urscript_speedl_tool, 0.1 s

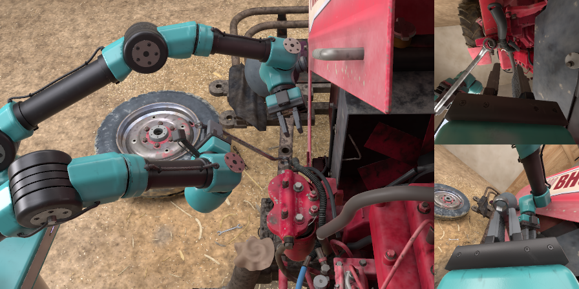R -91 925 892, 5 3 100, 64 -77 0, 12. L 112 1017 966, 14 34 -93, 96 -29 4, 25. Camera 1972, -6 74 67, 100 9 0

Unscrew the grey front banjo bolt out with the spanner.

speedl(in_tool([-0.016, 0.011, -0.019, 0.74, -0.02, 0.01]), a=5) # right
rq_move(255) # right
speedl(in_tool([0.000, 0.000, 0.000, 0.00, 0.00, 0.00]), a=5) # left
rq_move(186) # left
